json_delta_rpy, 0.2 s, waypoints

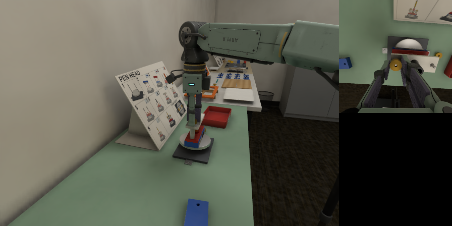R 742 -9 941, 0 0 -100, -19 -98 0, 25. Camera 761 541 1186, 9 -92 -38, -100 -9 -2

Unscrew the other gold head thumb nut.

{"arm": {"position": {"x": -0.7, "y": -0.6, "z": 0.0}, "rotation": {"roll": -0.2, "pitch": -0.1, "yaw": 29.8}, "grip": 0.00}}
